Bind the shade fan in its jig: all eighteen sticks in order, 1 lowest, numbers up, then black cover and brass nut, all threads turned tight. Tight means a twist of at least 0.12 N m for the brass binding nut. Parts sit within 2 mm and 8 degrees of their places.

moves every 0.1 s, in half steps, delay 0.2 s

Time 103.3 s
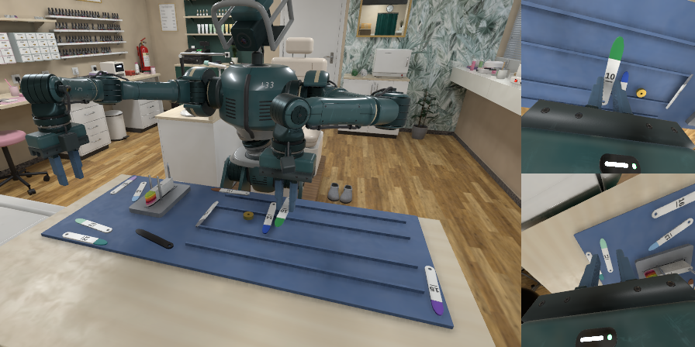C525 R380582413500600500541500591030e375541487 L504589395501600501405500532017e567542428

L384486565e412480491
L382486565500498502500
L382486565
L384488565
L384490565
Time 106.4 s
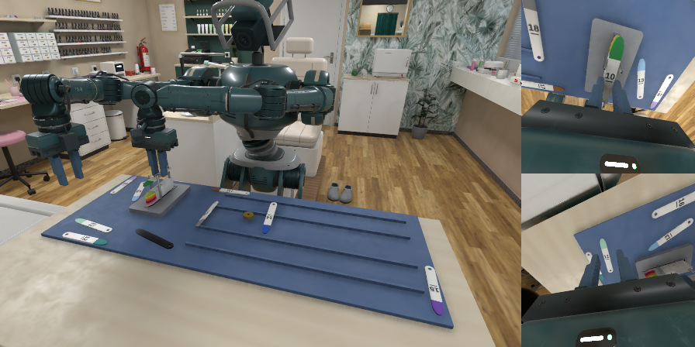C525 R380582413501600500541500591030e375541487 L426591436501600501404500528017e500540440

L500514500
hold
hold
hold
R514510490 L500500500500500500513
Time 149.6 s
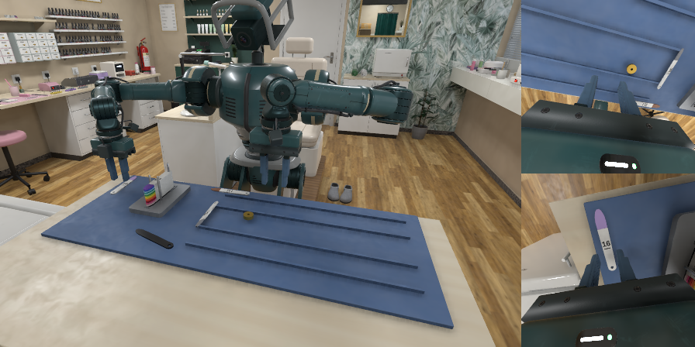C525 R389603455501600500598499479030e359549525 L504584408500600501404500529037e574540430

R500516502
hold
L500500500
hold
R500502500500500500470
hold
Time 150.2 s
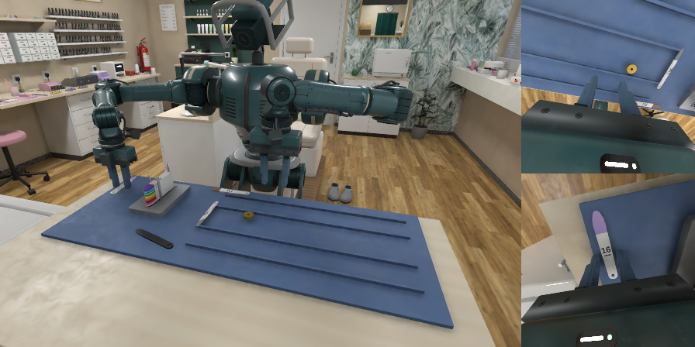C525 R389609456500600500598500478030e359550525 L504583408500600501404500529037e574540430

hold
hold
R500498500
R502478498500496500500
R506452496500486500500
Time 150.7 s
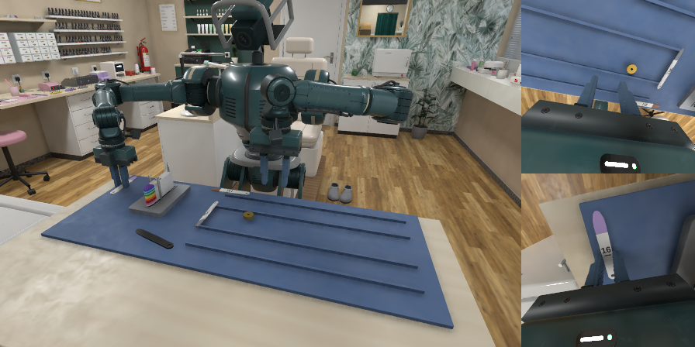C525 R389609456500600500598500478017e359550525 L504583408500600501404500529037e574540430

R520432490500454500500
R534426482500420500500
R544438478500400500500e508474460
R546452478500394500500e510480456
R544464478500394500500e512488454
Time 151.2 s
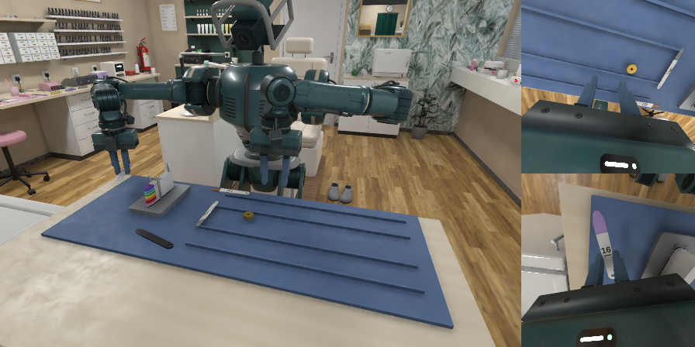C525 R393595453500600499598500519017e360548522 L504583408500600501404500528037e574540430

R544470478500394498500e512488458
R544476478500394500500
R546478478500392500500
R546480476500392500500
R544482478500392498500
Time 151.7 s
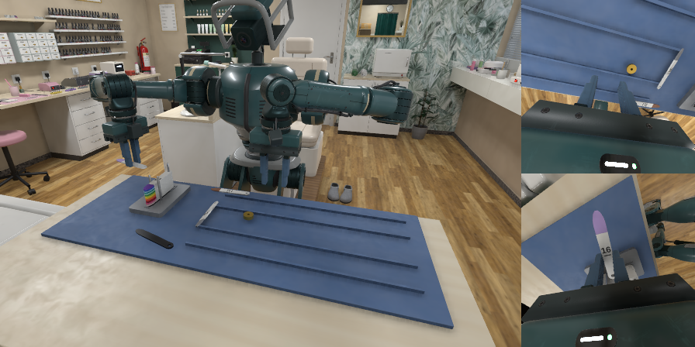C525 R405586447500600500540500592017e363543510 L504584408500600501404500529037e574540430

R544486478500394498500
R546488478498392500500e522490458
R546492478498392500500
R544494478500396500500
R538500480500406500500
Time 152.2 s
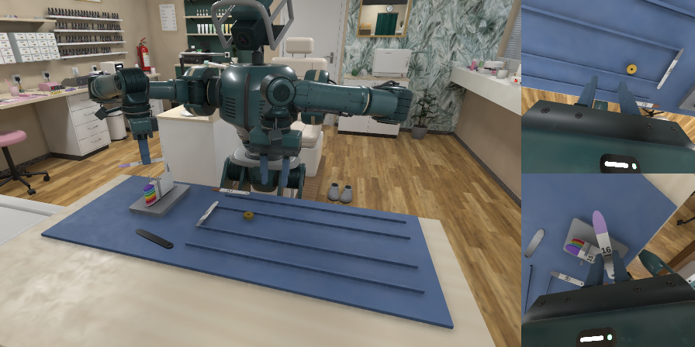C525 R417582442500600500446501584017e368542498 L504584408500600501404500529037e574540430

R532504484500422500500
R522510490498448500500
R512512494498472500500
R504510498500488500500
hold
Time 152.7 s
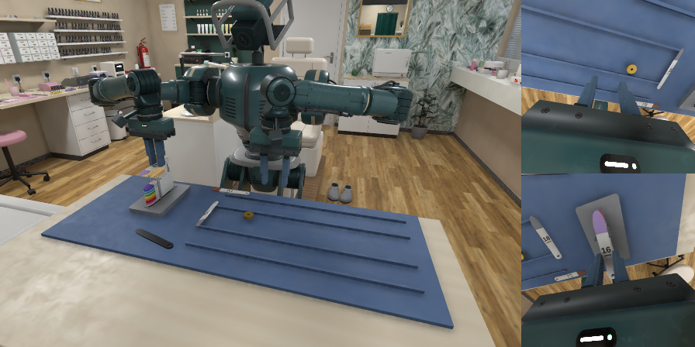C525 R426583437500600499405501530017e373543490 L504583408500600501404500529037e574540430

hold
hold
R500504500500500500500
R500508500500498500500
R500514500
R500518500
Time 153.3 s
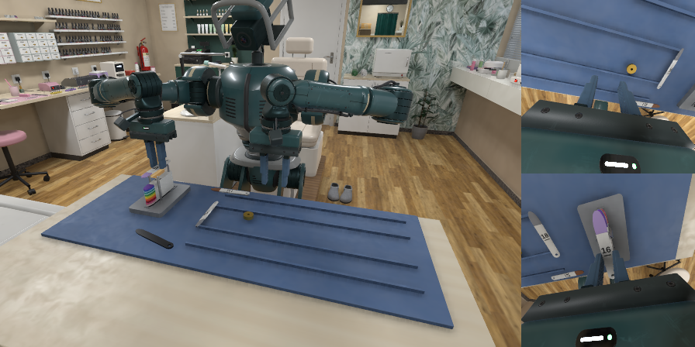C525 R426584437500600500404500528017e373544489 L504583408500600501404500529037e574540430

R500524500
R500526500
R500518500
hold
hold
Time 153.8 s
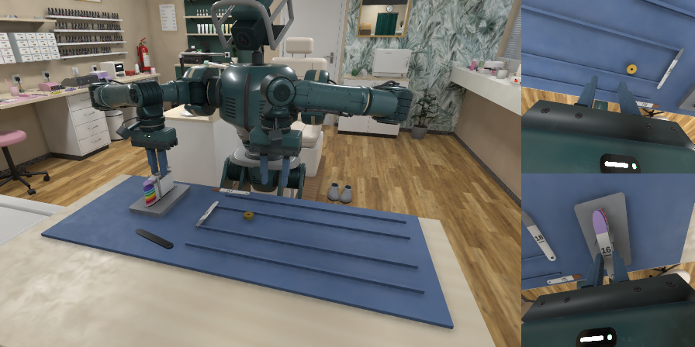C525 R426590437500600500404500527017e373546490 L504584408500600501404500529037e574540430

hold
R500506500
R500512500
hold
hold
hold
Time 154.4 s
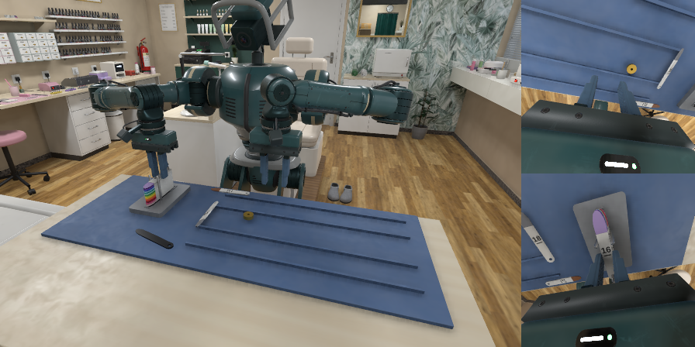C525 R426591437500600500404500527017e373547490 L504583408500600501404500529037e574540430

R500500500500500500510
R500500500500500500506
hold
hold
R500488500
R500466500
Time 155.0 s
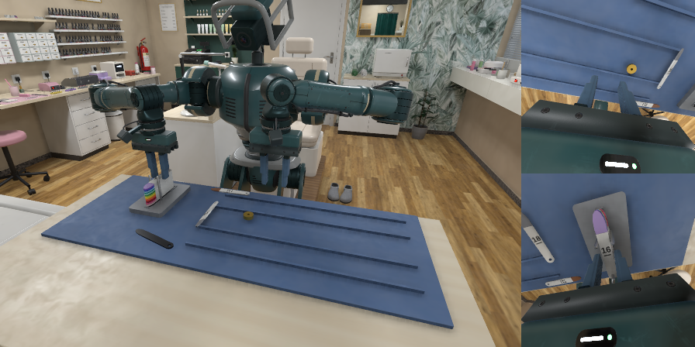C525 R426592437500600500404500527023e373547490 L504583408500600501404500529037e574540430

R522460504500520500500
R562478512500554500500e524478470
R590502515500580500500e538480456
R598518517500588500500
R598528517502588500500
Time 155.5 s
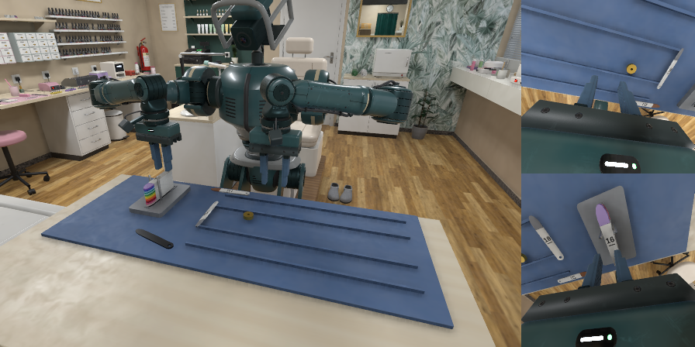C525 R434586439500600500414500550023e377543484 L504583408500600501404500529037e574540430

R598532517500588500500
R598538517500588500500
R596540519500588498500
R588540517500582498500
R578536513500572500500
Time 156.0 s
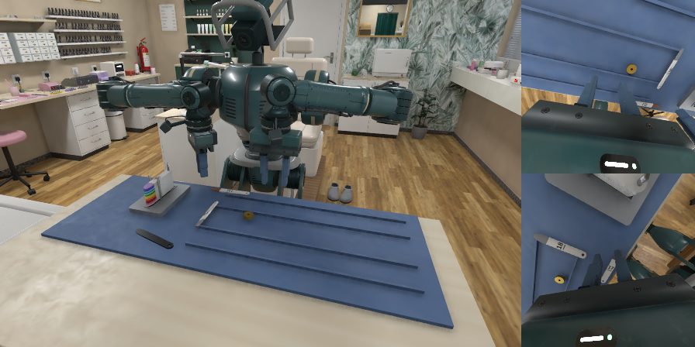C525 R459594444499600500475500597023e392544471 L504583408500600501404500529037e574540430

R556532510500554500500
R536524508500534498500
R518516504500516498500
R508506502498506500500
hold
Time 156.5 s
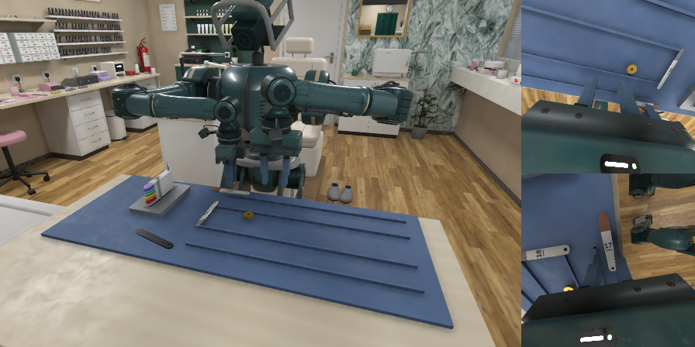C525 R474602447500600501523500597023e401546465 L504584408500600501404500529037e574540430

R498500500500500500500
hold
hold
hold
R502514498
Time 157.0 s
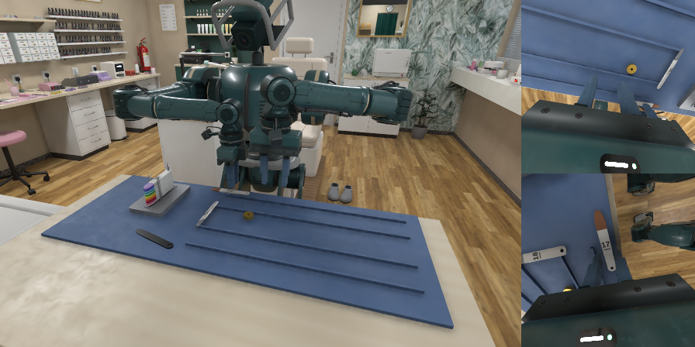C525 R475603447500600500526500597023e402547464 L504583408500600501404500529037e574540430

R502528498500500498500
R500532498
R498524500
R500514500
hold
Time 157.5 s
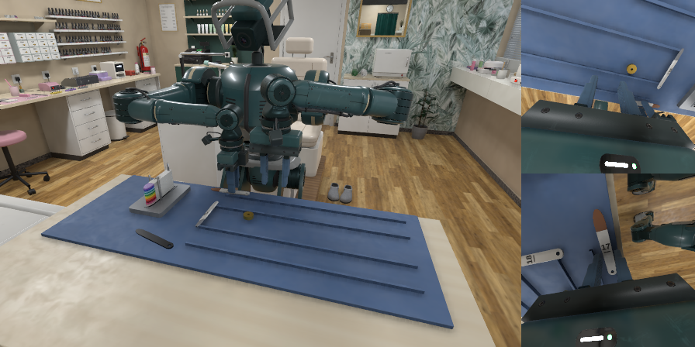C525 R475607447501600500526499597023e402549464 L504584408500600501404500529037e574540430

hold
R500500500500500500477
hold
hold
hold
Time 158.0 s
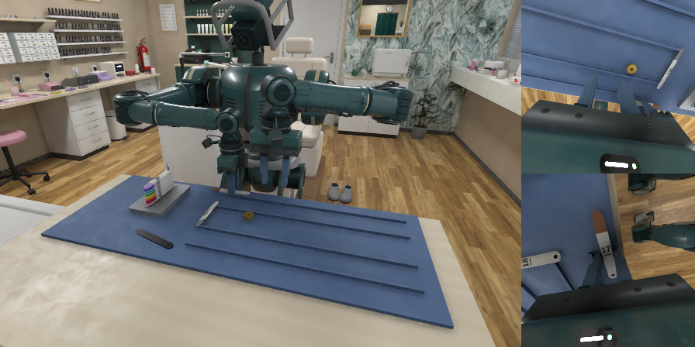C525 R475609447501600500526500597021e402550464 L504583408500600501404500529037e574540430

R500496500
R496476500500496500500
R488452498498490500500
R462432492498466500500
R434424488500440500500
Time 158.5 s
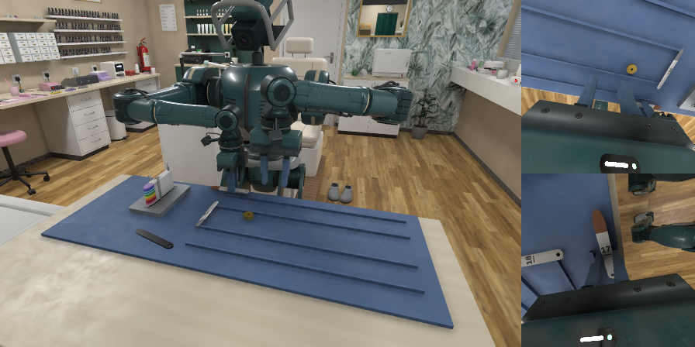C525 R475606447501600500524500597017e402549465 L504584408500600501404500529037e574540430

R412430485500424500500
R404444485500416502500
R400456483500410502500
R400462483500410502500
R400470483500410502500e450494550
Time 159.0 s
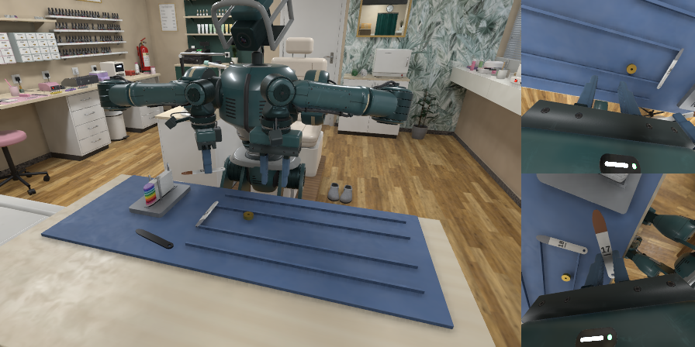C525 R455589443501600499465501594017e388542473 L504583408500600501404500529037e574540430

R402476483500410502500
R412484485500420500500
R426494489500434500500
R450506492500454502500
R474512496500474502500
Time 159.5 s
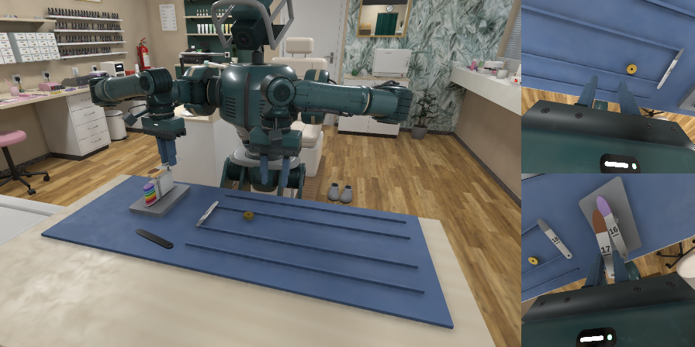C525 R431582439501600500410501544017e376542486 L504584408500600501404500529037e574540430

R490510498
hold
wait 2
R502504498
R502508498500498500500
R502516500
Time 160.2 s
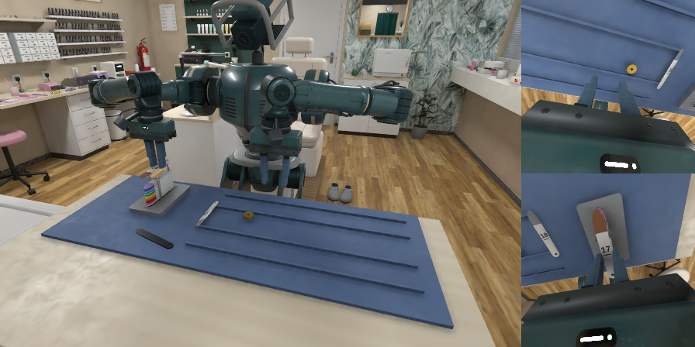C525 R425584438501600500404500528017e373544490 L504583408500600501404500528037e574540430

R502522500
R500528500
R500530500
R500520500
hold
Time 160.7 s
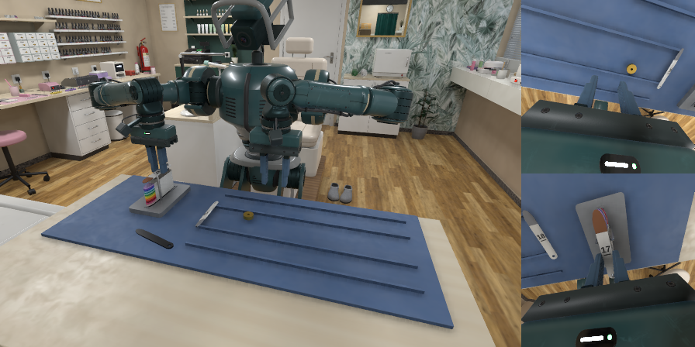C525 R426589437501600500404500527017e373547490 L504583408500600501404500529037e574540430

R500500500
hold
R500500500500500500510
R500500500500500500509
hold
hold
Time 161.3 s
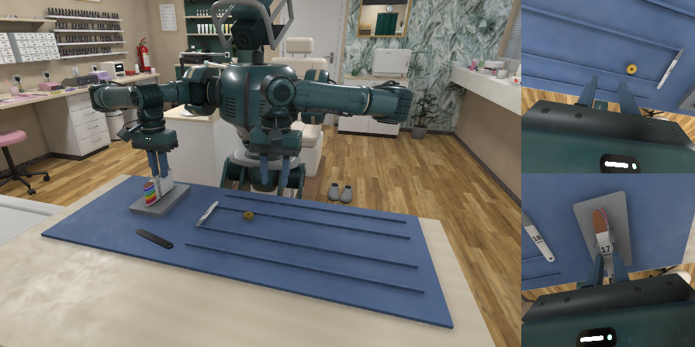C525 R426591438501600500404500527026e373547490 L504583408500600501404500529037e574540430

R500496500
R504474498
R514458492
R554478470
R596514447
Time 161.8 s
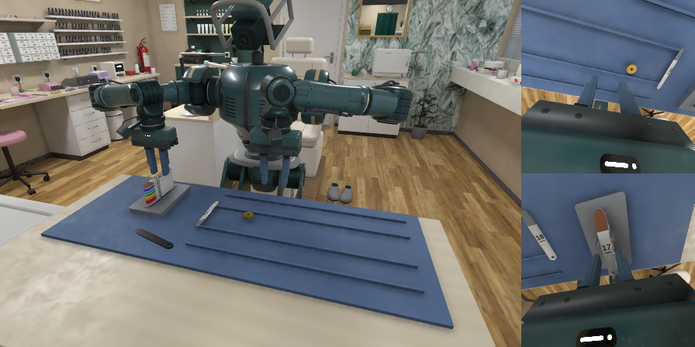C525 R427586437501600500404501527026e374545488 L504583408500600501404500529037e574540430

R618542435e585508411
R616554437e589512421
R600554447
R580550457498500500500
R552540470
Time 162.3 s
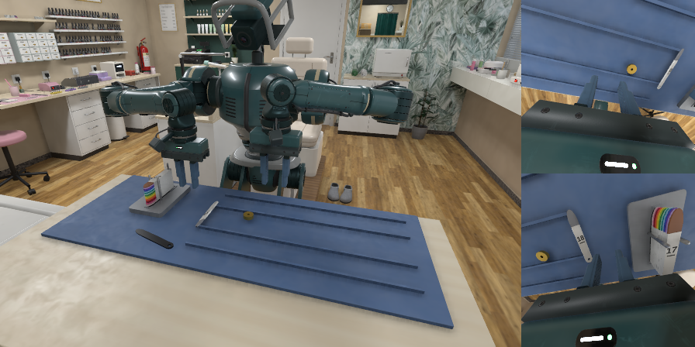C525 R451594424500600501404500527026e390546472 L504584408500600501404500529037e574540430

R530528482
R512516494
R504506498
hold
hold
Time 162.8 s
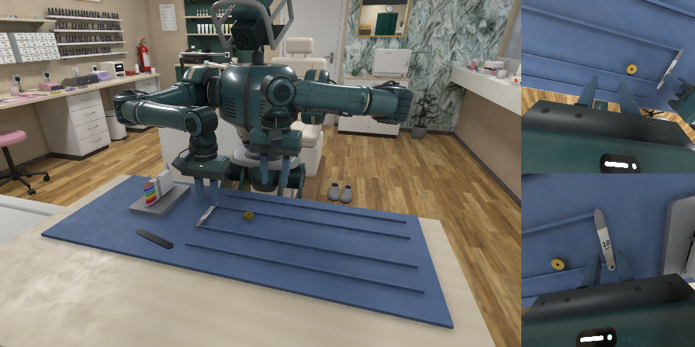C525 R461601418500600500404500527026e402550464 L504583408500600501404500529037e574540430

R498512500
R498524500
R498530500
R498528500
R494518502
R490508504
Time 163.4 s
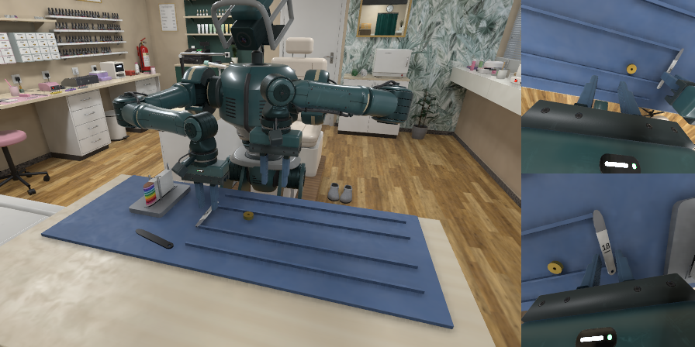C525 R461605418500600500404500527026e402552465 L504583408500600501404500529037e574540430

R486502504
R486500504
hold
hold
R506500498
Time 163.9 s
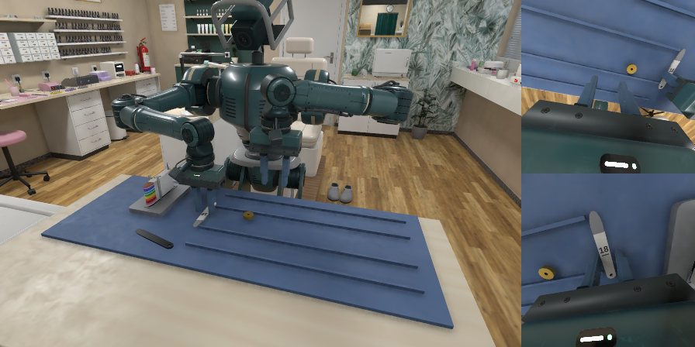C525 R459608419500600500404501527026e399553466 L504583408500600501404500529037e574540430

R510502498
R508504498
R502506500
R500506500
hold
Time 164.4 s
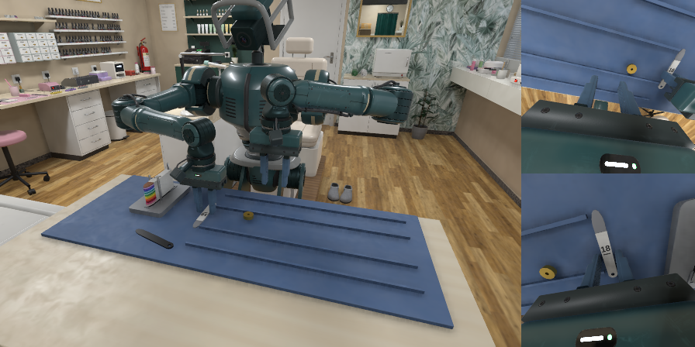C525 R460608419500600500404500527026e400554465 L504583408500600501404500528037e574540430

hold
R500500500500500500474
hold
hold
hold
R500498500
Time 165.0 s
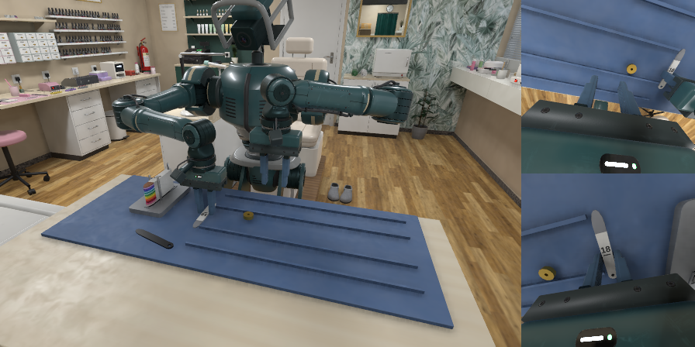C525 R460609419500600500404500527018e400554465 L504583408500600501404500529037e574540430

R498480500
R492456504
R472432514
R450420528
R430422538
